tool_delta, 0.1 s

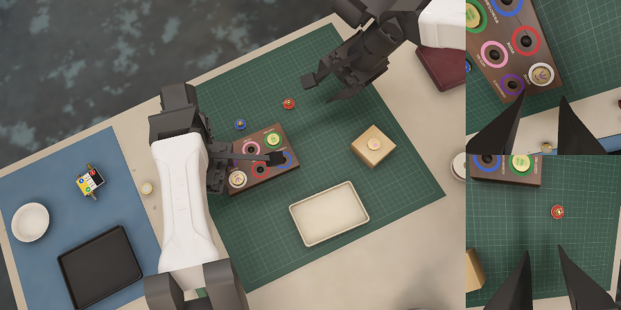R 88 769 382, -32 95 4, -59 -24 77, 36. L -98 791 226, -3 100 5, -20 4 -98, 44. Camera 853, -11 94 32, 99 11 0

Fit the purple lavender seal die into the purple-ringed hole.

R507537501490498504499 L510493508499501495500
